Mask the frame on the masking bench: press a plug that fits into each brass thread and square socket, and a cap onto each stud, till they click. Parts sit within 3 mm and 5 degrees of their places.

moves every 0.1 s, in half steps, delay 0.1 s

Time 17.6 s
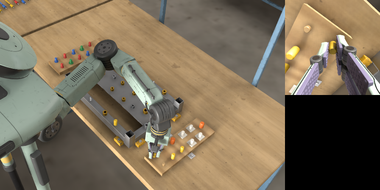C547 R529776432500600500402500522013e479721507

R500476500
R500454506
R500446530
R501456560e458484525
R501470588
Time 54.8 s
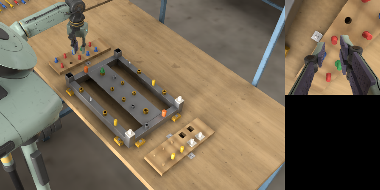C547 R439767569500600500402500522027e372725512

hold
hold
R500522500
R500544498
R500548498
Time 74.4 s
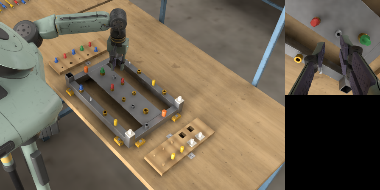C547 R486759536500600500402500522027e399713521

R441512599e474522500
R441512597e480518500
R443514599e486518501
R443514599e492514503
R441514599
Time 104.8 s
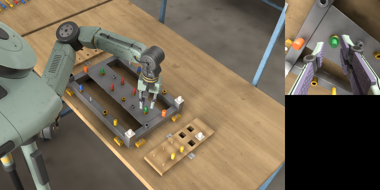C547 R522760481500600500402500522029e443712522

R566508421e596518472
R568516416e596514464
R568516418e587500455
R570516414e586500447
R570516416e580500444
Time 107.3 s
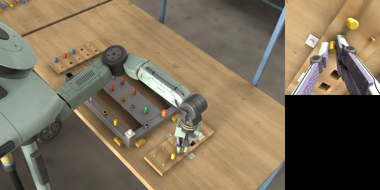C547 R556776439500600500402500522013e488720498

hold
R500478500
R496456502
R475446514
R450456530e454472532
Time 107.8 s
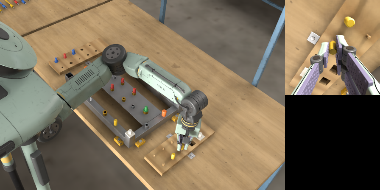C547 R555770439500600500403500522012e488718497

R427470544e434476551
R416482551e422484558
R408490555e416492561
R406492557e410498559
R408492555e410500553
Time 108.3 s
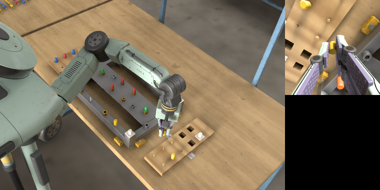C547 R536764451501600500403501522012e471713510

R406492555e404504550
R406492555e401506544
R406492555e399512540
R406492555e394516536
R408492555e394518528
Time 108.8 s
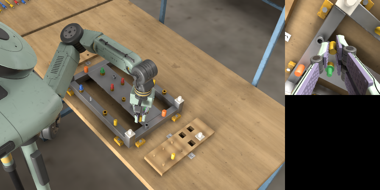C547 R512761465501600500403501522012e446714522

R408492555
R406490555
R406490555e384528509
R408492555e373506490
R408492555e361486471
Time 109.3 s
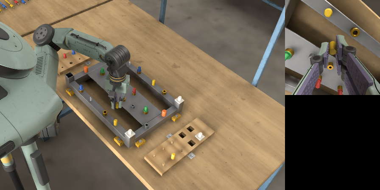C547 R488759480501600500403501522012e417720527

R406492555e361490461
R410492553e374496454
R418496551e388502451
R435502541e406494449
R450508530e428490453
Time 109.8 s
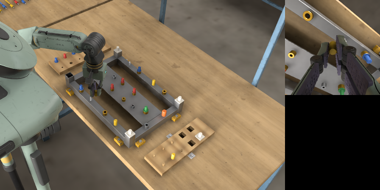C547 R465757493500600500402500522012e384720517

R473506516e462492473
R490502507500500500500e487498489
hold
hold
R502522500
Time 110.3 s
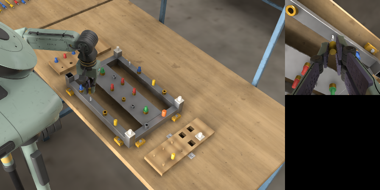C547 R461758496500600500403500522012e374718511

R502542500
R500548500
R500540500
R500538498
R500534500
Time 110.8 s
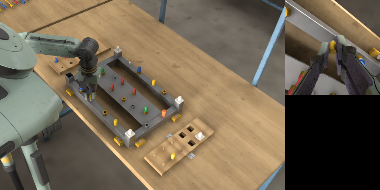C547 R461768496500600500403500522012e373723512

R500522500
hold
hold
R500506500
R500502500498500500512
R500500500
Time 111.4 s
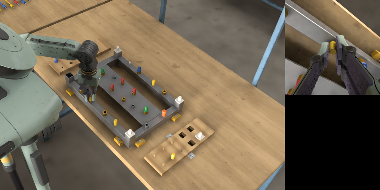C547 R461770496500600500402500522012e373724513

hold
hold
R500496500500500502503
R500474500
R496450504
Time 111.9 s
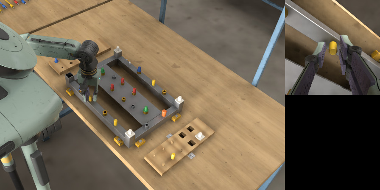C547 R461770496500600500402500522027e373724513

R482440523e483484483
R464450549e459482463
R445470572500500500500e440486447
R434492585e433486435
R429506592e442502444
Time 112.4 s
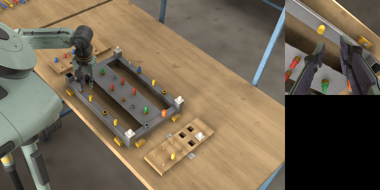C547 R454758505500600500403500522027e367720506

R431508592e456502453
R431508594e465498459
R431508594e474504470
R431508592e481512481
R431510592e486494479
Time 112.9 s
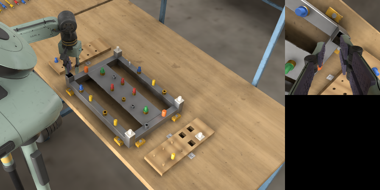C547 R436760528500600499403500522027e356720494

R429510594e491488483
R431508592e496502496
R435512589e501514508
R442518581e503516512
R455524564
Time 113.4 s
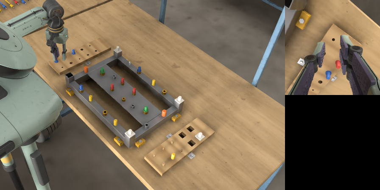C547 R419762552500600499403501522027e354721493

R469526543
R486520521
hold
hold
hold
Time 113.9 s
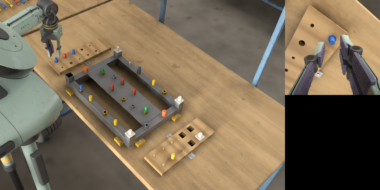C547 R411767562500600499403500522027e354725495

R502522502
R502544500
R502548500e492518497
R500534500500500500474
R500518500
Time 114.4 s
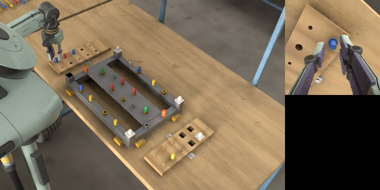C547 R412774562500600500403500522027e353728495

R500510500
hold
hold
hold
hold
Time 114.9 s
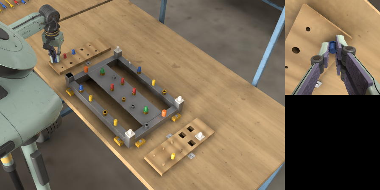C547 R412776562500600500403500522010e353729495

hold
R500476500
R502452498
R509432487
R520426476e510458493
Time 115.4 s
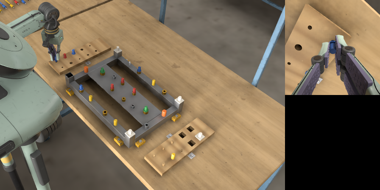C547 R412772561500600500403500522010e353727495

R537436455e507460489
R553452434e503466488
R562474421e499478488
R564486417e501480490
R565496413e504484494
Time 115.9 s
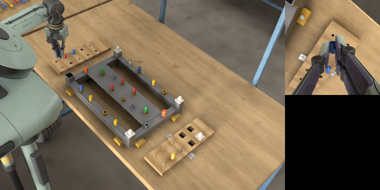C547 R422757549499600501403499522009e355718492

R567498413e508482499
R568500415e512478503
R568500415e517476507
R570500414e521480514
R568500415e527502534
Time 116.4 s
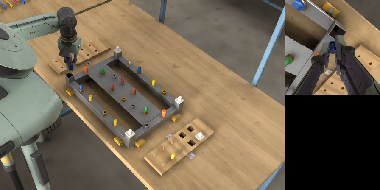C547 R439757527499600501403499522009e357712492

R568500415e533502540
R568500415e542502547
R568498415e552496550
R570498414e563500557
R568500415e573496557
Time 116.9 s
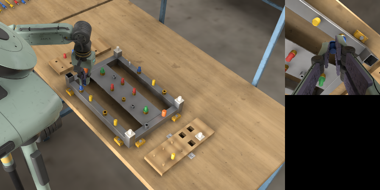C547 R456756505499600501403499522009e367711502

R568500415e585496558
R564500419e590496553
R560502423e599504555
R549508438e583504542
R537512455e565508531
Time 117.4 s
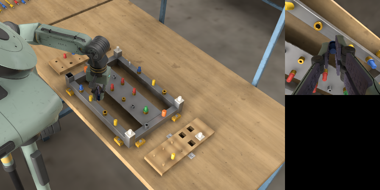C547 R472756484499600500403499522009e390709516

R520510476e533510517
hold
hold
hold
R502522500
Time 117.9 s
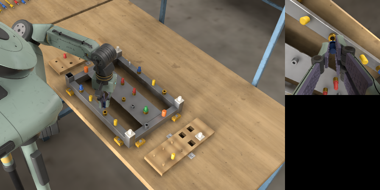C547 R477758477500600500403500522009e399710520

R502542498
R500546498
R500538500
R500532500
R500530500
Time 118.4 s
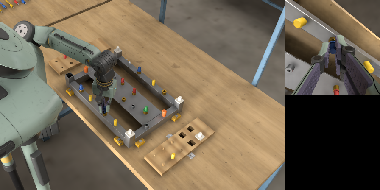C547 R477766477499600500403499522009e399713521

R500524498
R500524498500500500500
hold
hold
R500512498
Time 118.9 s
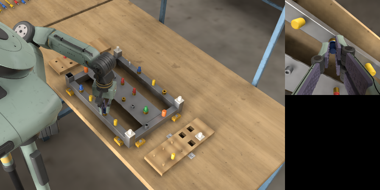C547 R477767477500600501402500522009e399714521

R500502498498500500512
R500500498
hold
hold
hold
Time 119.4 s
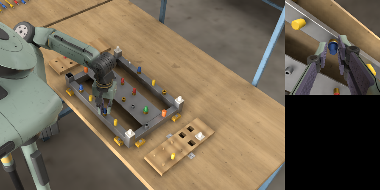C547 R477767477500600500402500522022e399714521

hold
R500496500500500500507
R500474502
R504452500
R523442486
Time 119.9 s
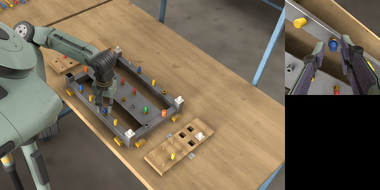C547 R478764477500600500402501522029e399713521

R544448469e575478508
R567466455e616494519
R580488446e631498514
R588500441e639502505
R590502439e638506495
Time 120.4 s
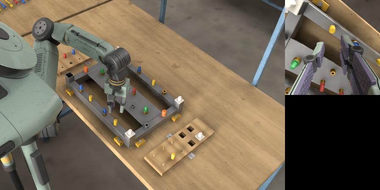C547 R492755467500600500402500522029e419709523

R588504441e623498482
R590504439e627510476
R590504439e618510469
R588504439
R588504441
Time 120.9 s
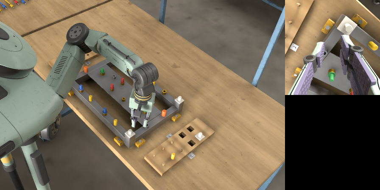C547 R515756452499600500403499522029e453711518

R590504439e598508448
R590508441e600526448
R588516441
R582528445
R571538454
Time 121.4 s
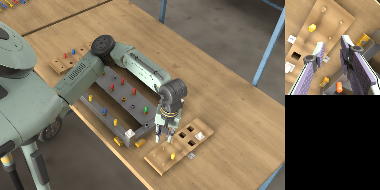C547 R538758436499600500402499522029e478713505

R550546468
R527544484
R510530495500500498500
R502512500
hold
